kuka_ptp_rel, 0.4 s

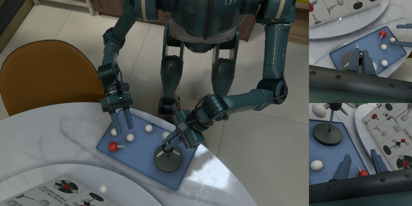R joints -7 31 8 128 -133 55 -55, 475 -260 128, 83 37 -43, 56 -52 64, 48. L joints 54 5 -46 90 -131 76 -4, 535 -99 175, 35 -62 -70, -88 -48 -1, 9. Torso joints 334. Base. Camera 787 -62 967, -45 -11 -89, -12 99 -6

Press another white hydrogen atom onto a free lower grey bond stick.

R: PTP_REL {A1 1.05, A2 0.34, A3 4.15, A4 -0.83, A5 2.31, A6 10.20, A7 12.46}
L: GRIP(0.0)
